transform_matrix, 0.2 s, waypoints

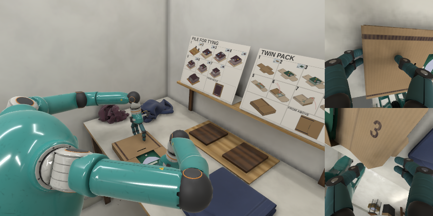R 370 -272 70, -19 20 -96, 33 -91 -25, 69, tips 0 -44 144, 12 43 145, -12 43 145. L 551 87 42, -3 -19 -98, -20 -96 19, 71, tips 0 45 144, 12 -43 145, -12 -43 145. Base. Camera -79 -715 757, 63 62 -47, 70 -72 -1
right matrix: 0.924 0.333 -0.187 0.370 0.368 -0.909 0.197 -0.272 -0.105 -0.251 -0.962 0.070; gripper: 0.069; thumb: 0.000 -0.044 0.144; index: 0.012 0.043 0.145; middle: -0.012 0.043 0.145
left matrix: 0.979 -0.202 -0.030 0.551 -0.204 -0.961 -0.186 0.087 0.009 0.189 -0.982 0.042; gripper: 0.071; thumb: 0.000 0.045 0.144; index: 0.012 -0.043 0.145; middle: -0.012 -0.043 0.145
base: 0.000 0.000 0.000

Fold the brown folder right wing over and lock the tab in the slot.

right matrix: 0.949 0.201 -0.242 0.379 0.238 -0.961 0.139 -0.271 -0.204 -0.190 -0.960 0.034; gripper: 0.070
left matrix: 0.979 -0.202 -0.031 0.551 -0.204 -0.963 -0.178 0.086 0.006 0.181 -0.983 0.038; gripper: 0.067; thumb: 0.000 0.044 0.144; middle: -0.012 -0.042 0.146
